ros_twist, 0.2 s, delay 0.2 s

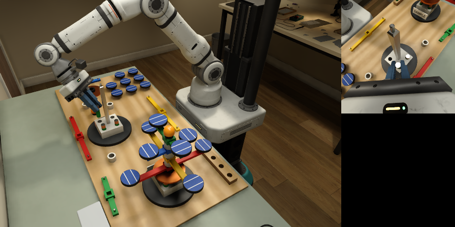R 572 45 965, -42 41 -81, 71 71 0, 13. Camera 708 792 1508, -39 -67 -63, -87 50 0

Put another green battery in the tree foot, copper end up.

twist: {linear: {x: 0.003, y: 0.004, z: -0.055}, angular: {x: 0.00, y: 0.00, z: 0.00}}
gripper: {position: 0.000}
